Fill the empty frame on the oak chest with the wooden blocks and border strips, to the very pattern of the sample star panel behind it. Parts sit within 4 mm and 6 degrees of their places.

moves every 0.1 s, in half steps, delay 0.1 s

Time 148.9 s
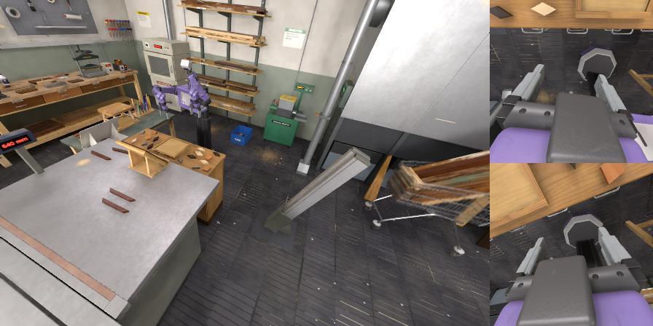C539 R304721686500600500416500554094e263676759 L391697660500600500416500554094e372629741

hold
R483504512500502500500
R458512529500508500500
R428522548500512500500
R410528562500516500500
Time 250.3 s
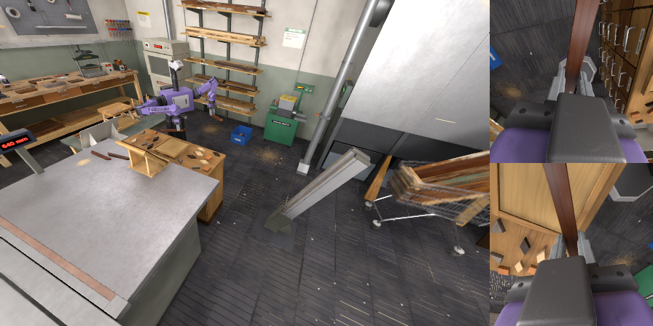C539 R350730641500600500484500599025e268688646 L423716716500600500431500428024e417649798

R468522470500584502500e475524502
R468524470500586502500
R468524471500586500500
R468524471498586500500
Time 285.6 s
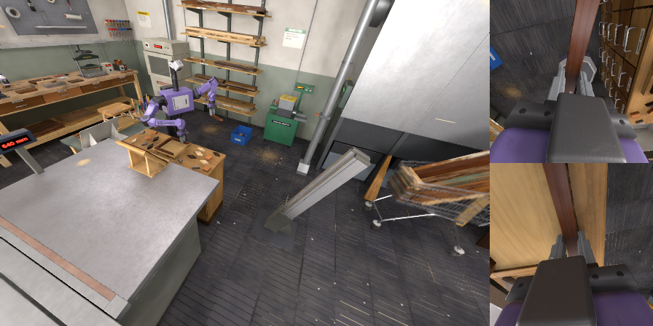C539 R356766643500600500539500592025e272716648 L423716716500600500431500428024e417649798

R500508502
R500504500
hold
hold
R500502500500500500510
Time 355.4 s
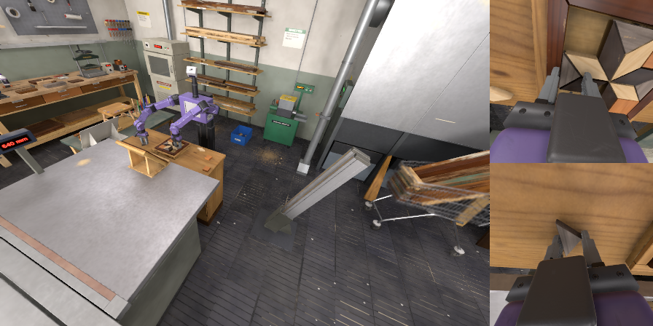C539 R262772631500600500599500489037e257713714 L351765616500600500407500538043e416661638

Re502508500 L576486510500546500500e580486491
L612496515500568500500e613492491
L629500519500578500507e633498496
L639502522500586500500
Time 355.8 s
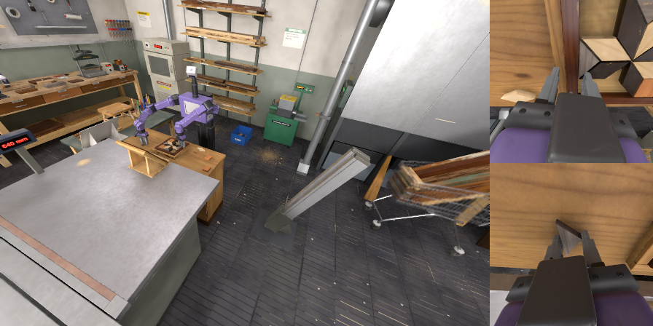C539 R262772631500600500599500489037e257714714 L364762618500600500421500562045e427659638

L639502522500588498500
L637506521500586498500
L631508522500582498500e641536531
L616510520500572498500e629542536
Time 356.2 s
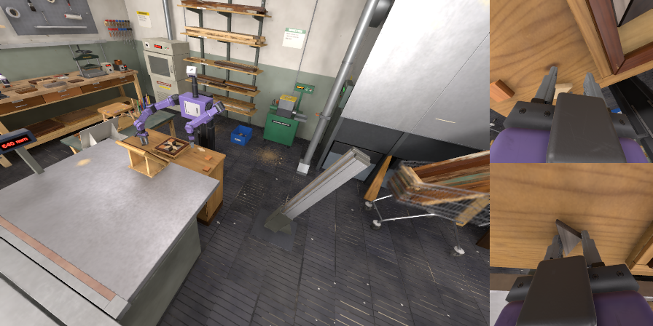C539 R262772631500600500599500490037e257714714 L387762621500600499461500592050e452660639

L599510516500562498500
L575508512500548498500
L553506509500536498500
L532504506
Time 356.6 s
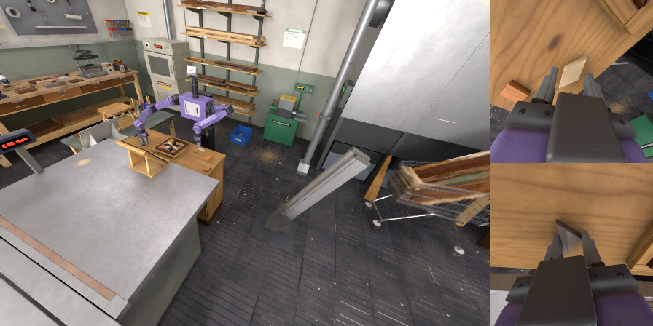C539 R262772631500600500599500490037e257714714 L403764624499600500495500600050e472667646

L516502504500510498500
L506502501
hold
hold
L500510500
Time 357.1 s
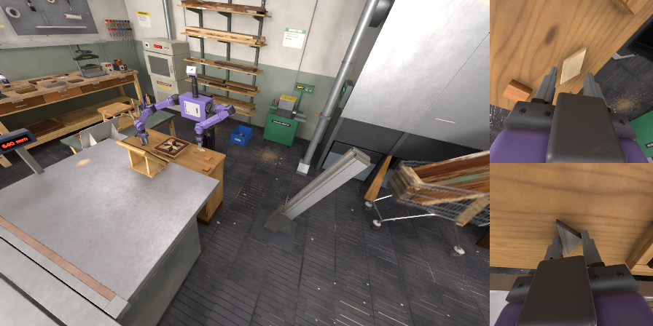C539 R262772631500600500599500490037e257714714 L406764625500600500501500600050e476669648

L502520500
L501528502
L500530502
L500528500
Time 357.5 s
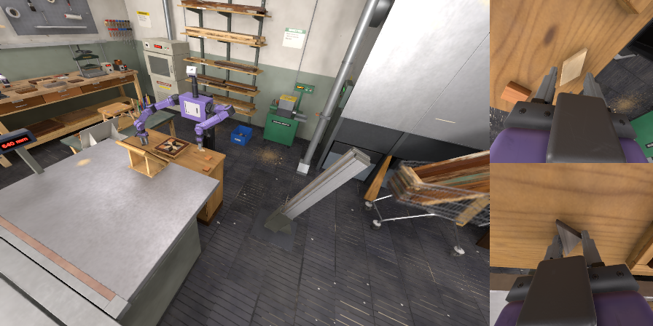C539 R262772631500600500599500489037e257714714 L406767625500600500501500600050e475669647

L500526500
L500518500e498512493
L500512500
L500506500
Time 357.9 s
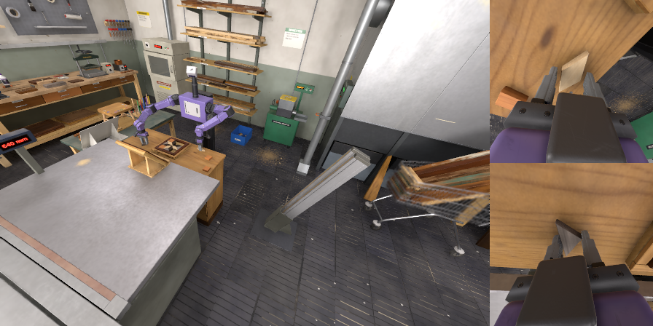C539 R262772631500600500599500489037e257714714 L406771625500600500501500600050e473671645

hold
hold
L500500500
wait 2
L500500500500500500478
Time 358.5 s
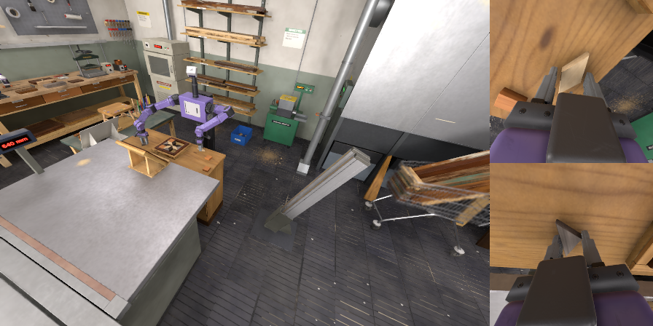C539 R262772631500600500599500489037e257714714 L406772625500600500501500600050e474672645

hold
hold
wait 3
L500484500
L496468501500496500500
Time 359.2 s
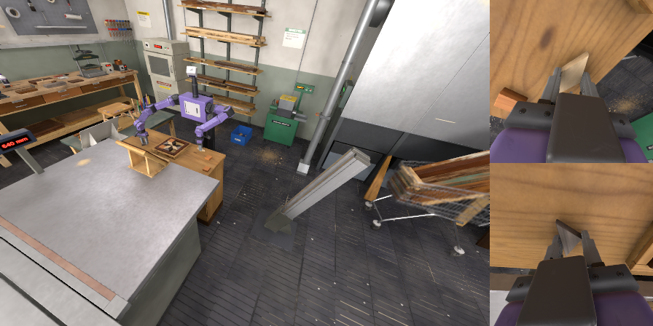C539 R262772631500600500599500489037e257714714 L406772625500600500501500600037e474672645

L468454504500480500500
L436450507500462500500
L404448511500446500500e405440475
L383450514500436500500e387440474
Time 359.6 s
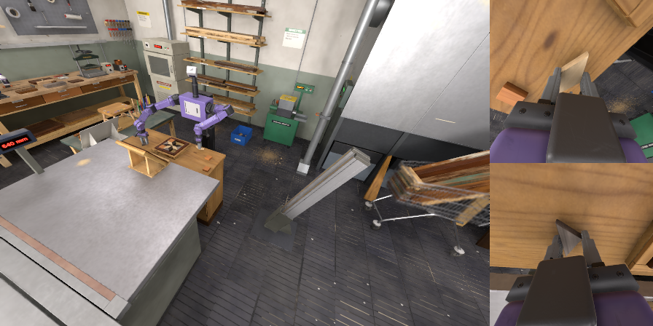C539 R262772631500600500599500490037e257714714 L402766625500600500492500600037e470667645

L370460517500430500500e372446477
L366476518500428502500e361456480
L363488520501428502500e355468487
L361496519501428502500e357478496
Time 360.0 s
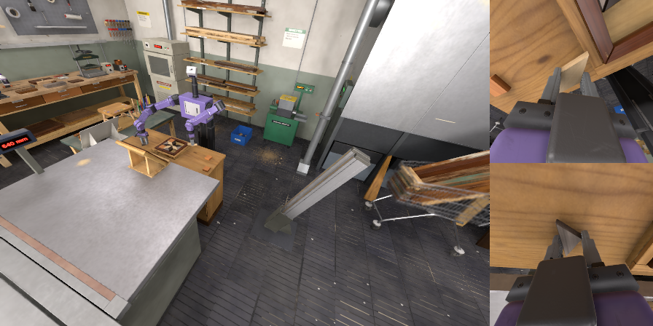C539 R262772631500600500599500489037e257714714 L382759628501600500454501589037e449657641

L364500518500430502500e361488505
L370500517500434502500e371496512
L387502515500442502500e389502516
L404502513500450502500e409506517
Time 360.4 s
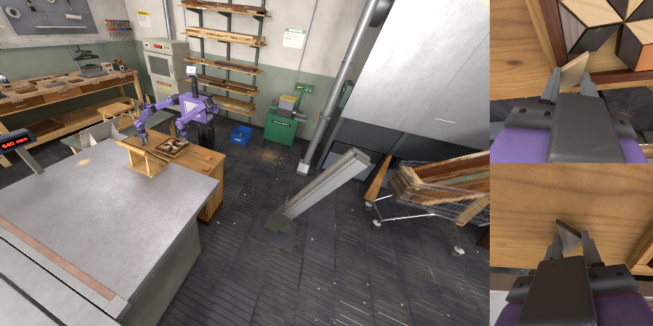C539 R262772631500600500599500490037e257714714 L359759630501600500422501563037e425654640

L428506509500460502500
L447508506500472502500
L471506501500484502500
hold
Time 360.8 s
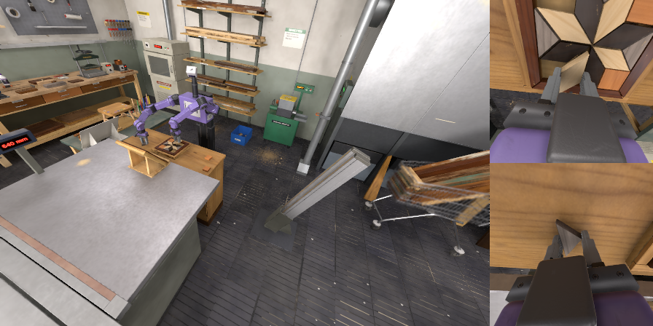C539 R262772631500600500599500489037e257714714 L345759632501600500409501541037e412655643

hold
L500500500
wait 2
L500506500
L502512499
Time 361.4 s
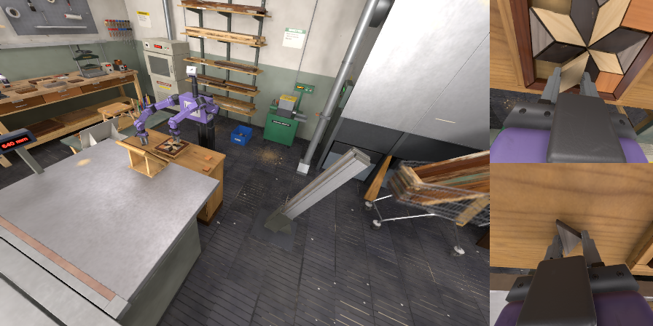C539 R262772631500600500599500489037e257714714 L343760632500600500408500539037e410656643

L502516499
L502518499500502500500
L500520500
L500520500
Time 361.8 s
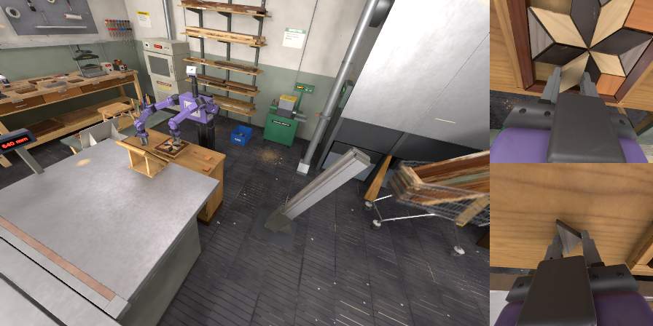C539 R262772631500600500599500490037e257714714 L343762632500600500408500539037e409657643

L500516500
L500512500
hold
hold
